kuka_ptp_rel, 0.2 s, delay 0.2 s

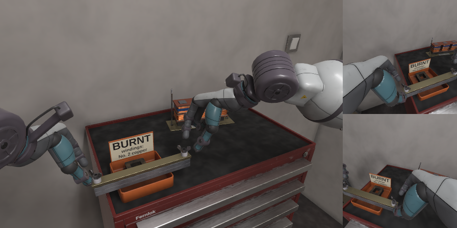R joints 128 32 -73 109 -110 71 -104, 735 103 114, -6 42 -90, 98 19 3, 23, tips 21 28 154, 22 88 155, 8 54 93. L joints 145 84 -90 118 87 -63 56, 682 375 112, 10 -41 -91, -98 -19 -3, 24, tips 21 -27 153, 22 -88 155, 9 -54 93. Torso joints 300. Camera 235 292 455, 86 -23 -45, -25 -97 0

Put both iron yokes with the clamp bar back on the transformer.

R: PTP_REL {A1 -0.42, A2 0.24, A3 -1.10, A4 0.34, A5 -0.81, A6 -1.07, A7 0.44}
R: GRIP(23.0)
L: PTP_REL {A1 -1.00, A2 0.39, A3 -0.62, A4 0.53, A5 -0.96, A6 1.33, A7 0.26}
L: GRIP(23.4)
